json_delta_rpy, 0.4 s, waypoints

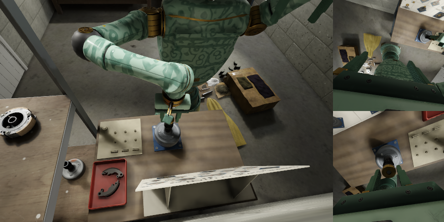R 476 -201 1012, 0 -1 -100, -11 -99 1, 44. L 374 138 1322, 3 -1 -100, 0 -100 1, 110. Base. Camera 781 -286 1527, -55 12 -83, 14 99 6

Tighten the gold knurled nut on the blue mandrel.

{"right": {"position": {"x": 0.4, "y": -0.4, "z": 0.7}, "rotation": {"roll": 0.5, "pitch": 0.2, "yaw": 53.0}}, "left": {"position": {"x": -0.1, "y": 0.2, "z": 0.0}}}
